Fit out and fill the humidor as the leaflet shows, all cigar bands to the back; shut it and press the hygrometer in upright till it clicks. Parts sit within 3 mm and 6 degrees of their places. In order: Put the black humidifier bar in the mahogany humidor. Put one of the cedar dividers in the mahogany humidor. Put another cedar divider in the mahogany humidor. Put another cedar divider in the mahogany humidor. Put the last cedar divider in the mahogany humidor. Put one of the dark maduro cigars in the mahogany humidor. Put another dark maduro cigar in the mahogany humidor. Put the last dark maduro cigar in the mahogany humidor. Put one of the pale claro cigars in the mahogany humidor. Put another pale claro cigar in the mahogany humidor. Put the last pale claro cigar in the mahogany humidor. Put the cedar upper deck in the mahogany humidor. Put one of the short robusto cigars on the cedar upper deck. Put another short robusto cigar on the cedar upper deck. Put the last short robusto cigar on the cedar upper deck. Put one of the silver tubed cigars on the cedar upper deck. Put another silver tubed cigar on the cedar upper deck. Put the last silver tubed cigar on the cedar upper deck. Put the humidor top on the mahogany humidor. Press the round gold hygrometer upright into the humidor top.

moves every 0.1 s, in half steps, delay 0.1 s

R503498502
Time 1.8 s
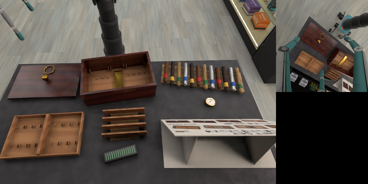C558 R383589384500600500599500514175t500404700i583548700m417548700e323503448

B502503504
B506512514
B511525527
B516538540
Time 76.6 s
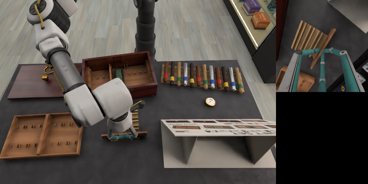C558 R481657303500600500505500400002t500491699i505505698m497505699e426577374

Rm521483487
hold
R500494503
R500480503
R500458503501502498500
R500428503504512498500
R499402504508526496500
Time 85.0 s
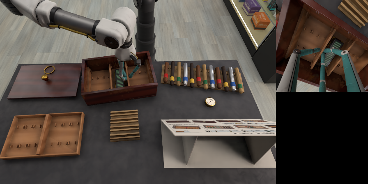C558 R482656373498600500401498486013t500485699i509508699m491509700e398567392

Rt500499500
hold
Ri501500500
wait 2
R500480503m499499500
R500456503t500499500i501500500m499500500
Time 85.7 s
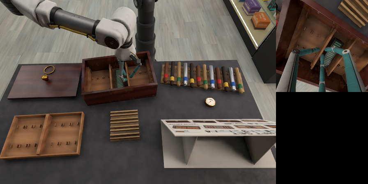C558 R482656373498600500401498486020t500483699i514509699m486509700e398567392

R500422503498504499500
R505396503498508499500t500498500i502500500m498501500
R527388507500512500500
R557400513501514498500t500498500i502501500m498501500e538516466
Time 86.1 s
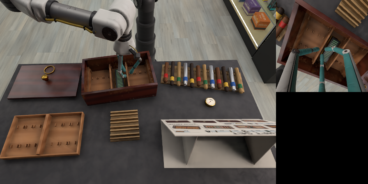C558 R482646373498600499401498488022t500482699i515509699m485509700e397564393

R592436518501516498500e572556443
R616472522501516498500i502501500m499501500e602572430
R630500527500516500500e621586428
R634510528500514500500t500499500m499500500e631580435
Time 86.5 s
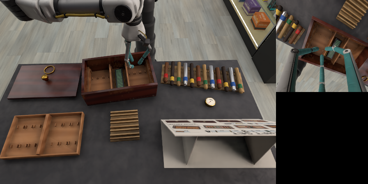C558 R497634376499600500400499498027t500480699i517510700m483510700e413575381

R637514527500514500500m499500500e632558441
R634516528498514499500t500498500i501501500e630532447
R633522527498514499500t500499500m499501500e624510452
R625532526500514497500e613506464
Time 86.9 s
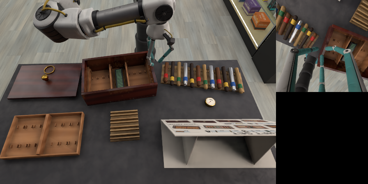C558 R519636380499600500400499506029t500478699i518511700m482510700e437583371

R603556520500514497500e586518482
R575580515500512497500
R539584510500510497500
R517570507
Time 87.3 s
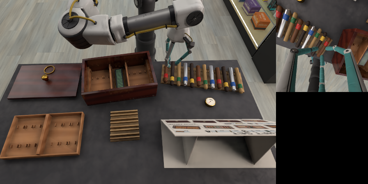C558 R536646383499600500401499514031t500478699i519511700m481511700e450587369

R504540505
R500518503498502499500
hold
hold
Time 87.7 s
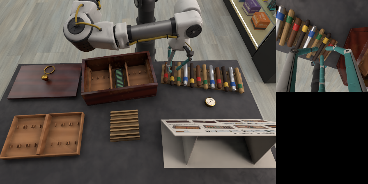C558 R537654383500600500401500516031t500478699i519511700m481511700e450589370

hold
R500502503
R499510504
R499522504
R499532504
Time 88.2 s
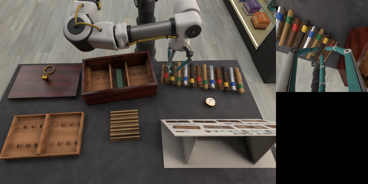C558 R537655383500600500401500516031t500478699i519511700m481511700e450590370

R499536504
R499536504
R500526503
R500516503
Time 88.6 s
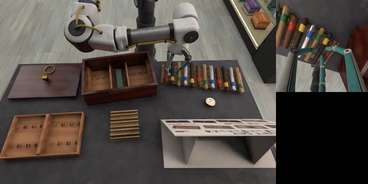C558 R537660383500600500401500516031t500478699i519511700m481511700e449592371

R500508503
hold
hold
Rt500501501i498499500m503499500
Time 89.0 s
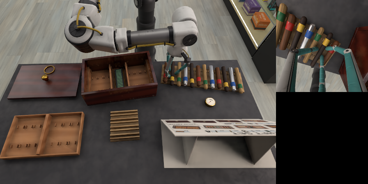C558 R537663383500600500401500516030t500479699i519510699m481510700e449593372

Rt500504500i496498500m504498500
Rt500501500i499500500m501499500
Rt500504498i495497498m505497498
Rt500504499m505497498
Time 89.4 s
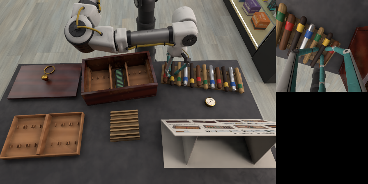C558 R537663383500600500401500516025t500480699i516510699m484510700e449593372

hold
Ri498498500
Rt500504499m501497500
hold
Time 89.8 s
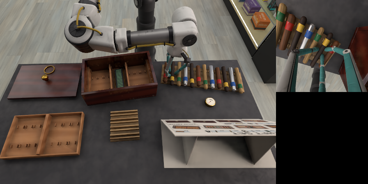C558 R537663383500600500401500516021t500481699i514509698m487509699e449593372

Ri498497500
hold
hold
R500480503
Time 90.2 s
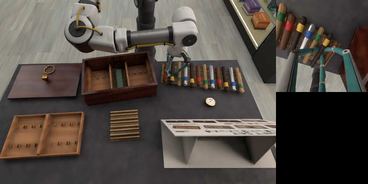C558 R537663383500600500401500516021t500481699i514509699m486509699e449593372

R500458503
R500424503499494494500
R496398502498490486500i500497499m501497499
R489380502497484476500
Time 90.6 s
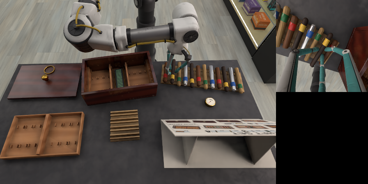C558 R537656383502600500401502515021t500481699i514509699m486509699e447589370

R476376500498480472500
R446398494497478469500
R414428487500476468500
R384466480500478468500
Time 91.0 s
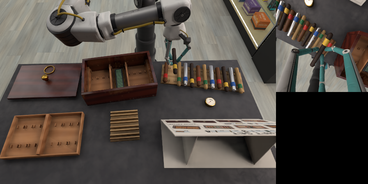C558 R534638383516599499401516505021t500481699i514508699m486508699e436582371

R370492477502478470500i497498499m503498499
R366508475502480472500
R373510475504482473500
R398508478502486477500
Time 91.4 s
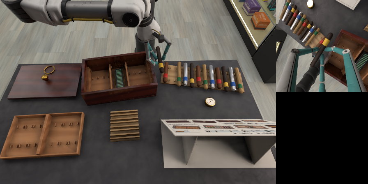C558 R515635379533594503406533493021t500482699i514509699m487509699e403567387

R425504482500490483500
R458502490
Rt500503499i499497499m501496499
hold
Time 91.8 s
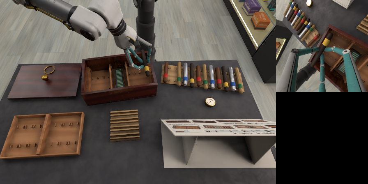C558 R501636376543590506411543487020t500482699i513509699m487509699e389549402

hold
hold
R502510504
R502522504
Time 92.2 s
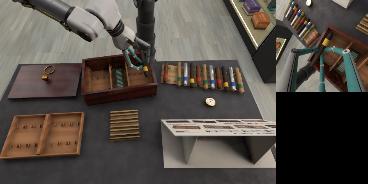C558 R500636376543590506411544487020t500481699i513508698m487508699e389549402

R502546504
R502564504501500498500
R500578503
R500582503
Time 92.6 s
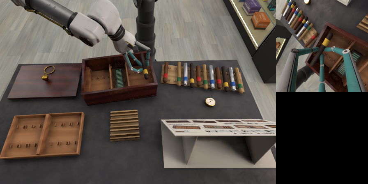C558 R500644376543590507411544487020t500481699i513508698m487508699e390552401

R502572504
R501560506
R501546506i500497500m501498500
R500536503
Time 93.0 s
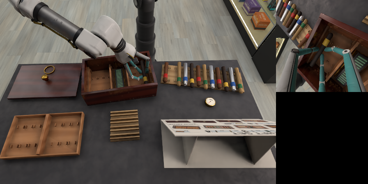C558 R500656376544590507411544487020t500481699i513508698m487508699e392557399

R500526503
R502518501
hold
R502502504
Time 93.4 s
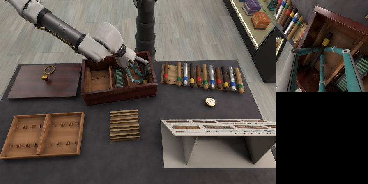C558 R500661376544590507411544487021t500481699i514508699m487508699e392559398

hold
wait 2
R501498506
hold
Rt500503499
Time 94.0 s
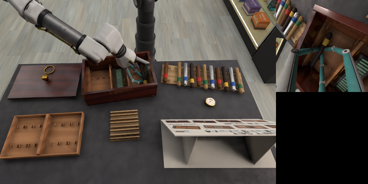C558 R500661376544590507411544487020t500481699i514508699m487508699e392559398

Rt500501500i500499500m500499500
R500498503t500499500i501500500m499500500
Rt500499500i501501500m498501500
Rt500498500i502501500
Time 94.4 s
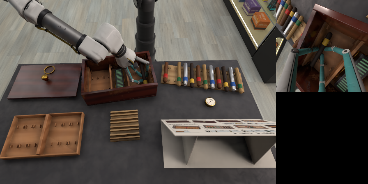C558 R500661376544590507411544487021t500480699i514508699m487508699e392559398

Rt500498500i503502500m497502500
hold
Ri503502500m497502500
hold
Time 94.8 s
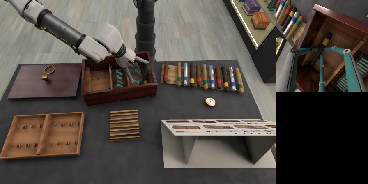C558 R500661376544590507411544487026t500477699i516509699m485509698e392559398

hold
Ri502501501m498501501
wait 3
R502480504i501502501
R502458504
R503422502499502504500t500501500i501501501m498502501
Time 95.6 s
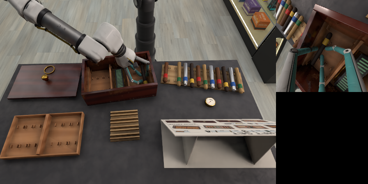C558 R500660376544590507411544487029t500477699i518510699m483510699e392559398

R507392505498506510500i501500500m498501500
R515372506499510516500
R531372507500514522500
R566410510499516526500
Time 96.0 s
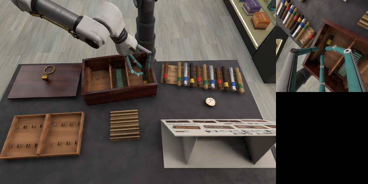C558 R501640376537593504408537491031t500478699i519511700m481511699e392554398

R601456509499518529500e612612395
R628502509499518526500e653630382
R637528506500518524500e673616391
R637542510500516522500
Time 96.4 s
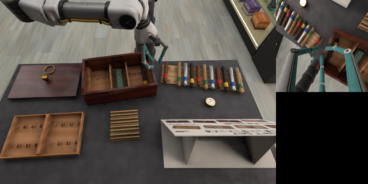C558 R516636377525597501403525500031t500478699i519511700m481511699e406569385

R636548512500514522500
R635550513500514522500
R634550510500514522500i499500500
R632548509499514519500i499500500
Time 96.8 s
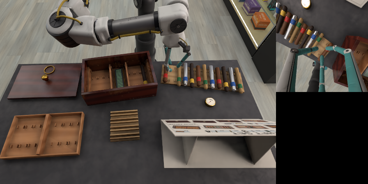C558 R540646378511599501401511509031t500478699i519511700m481511699e446588370

R625546509500512517500i499500500
R604538509500510514500i501500500
R575528508499508512500i501500500
R543514505
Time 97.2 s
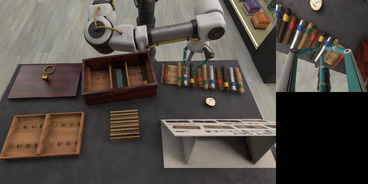C558 R558653379501600501401501516031t500478699i519511700m481511699e470592369

hold
hold
R500498503
hold
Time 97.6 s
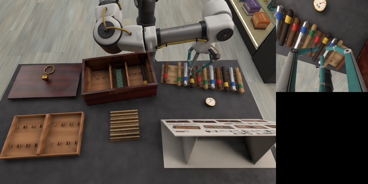C558 R560654379500600500401500516031t500478699i519511700m481511699e473592369

hold
R502504504
R500510503
R501522506
R499530504
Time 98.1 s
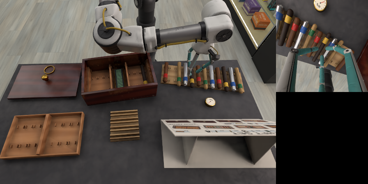C558 R561655379500600500401500516031t500478699i519511700m481511699e473593370

R499536504
R500534503
R502526501
R500516503
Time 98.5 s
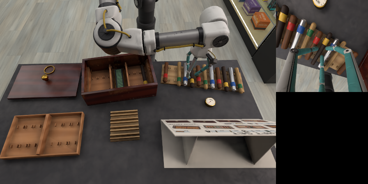C558 R561661379500600500401500517030t500479699i519510699m481511699e472595371

Ri500501500
Rm500501501
Rt500497501
Rt500498501i496499501m504499501
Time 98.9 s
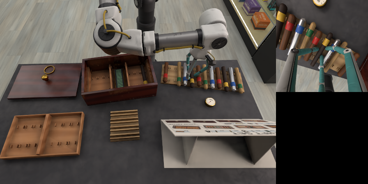C558 R560663379500600500401500516028t500480699i519509699m481510699e472596371

Rt500500501i498500500m502500500
Rt500503499i495499498m505498498
Ri497499498
Rt500505499i496498499m504498499
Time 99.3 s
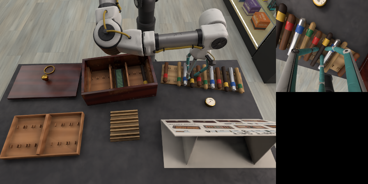C558 R560663379500600500401500516023t500481699i515509698m485509698e472596371

hold
hold
Ri499497500m501497500
hold
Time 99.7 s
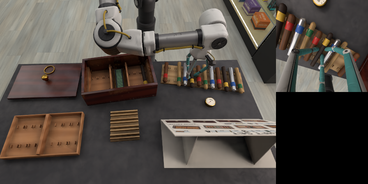C558 R560663379500600500401500516022t500482699i515509699m486509699e472596371

hold
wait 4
R500480503
R496458502
R479430502500496503500
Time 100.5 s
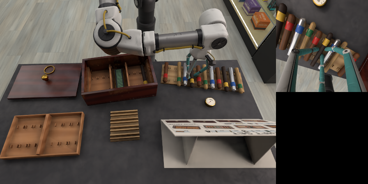C558 R560663380500600500401500516022t500481699i515509699m485509699e472596371

R454418500500492507500
R422422497500486510500e443446477
R395434493500484510500e418436477
R376446492502484511500
